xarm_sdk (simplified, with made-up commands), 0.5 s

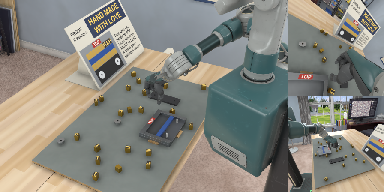R 494 -102 79, 1 -2 -100, 100 -6 1, 23, tips 15 20 125, 15 73 125, 6 43 74, -10 40 66, -22 40 59. Camera -283 707 885, 59 -57 -58, -70 -72 0
arm.set_servo_cartesian([493.9, -102.4, 79.0, 179.5, 1.3, 86.5])
arm.set_gripper_position(203)
arm.move_thumb(15.0, 20.3, 124.6)
arm.move_index(15.3, 73.3, 125.4)
arm.move_middle(6.3, 43.2, 74.3)
arm.move_ring(-10.1, 40.4, 65.7)
arm.move_little(-21.7, 39.5, 59.1)

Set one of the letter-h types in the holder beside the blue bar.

arm.set_servo_cartesian([554.2, -130.0, 78.7, 179.6, 0.7, 75.2])
arm.set_gripper_position(129)
arm.move_thumb(15.1, 26.7, 123.4)
arm.move_index(15.4, 66.8, 124.3)
arm.move_middle(6.3, 42.8, 74.1)
arm.move_ring(-10.0, 40.4, 64.5)
arm.move_little(-21.1, 38.5, 59.0)
